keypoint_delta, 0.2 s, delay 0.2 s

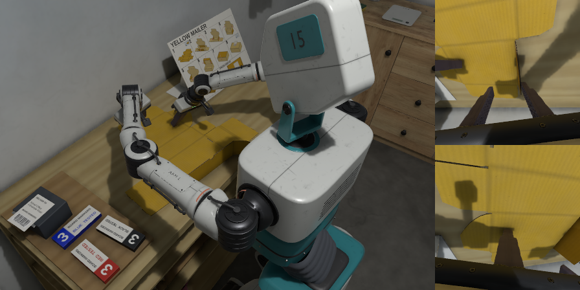R -172 1006 1145, -47 86 18, -66 -21 -72, 0. L -311 941 1054, -16 89 43, -67 22 -70, 66. Base. Camera 1025, 0 70 71, 100 0 0

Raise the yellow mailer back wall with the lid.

R501508501501502498501502498 L484500478540499520499507477 B500500500
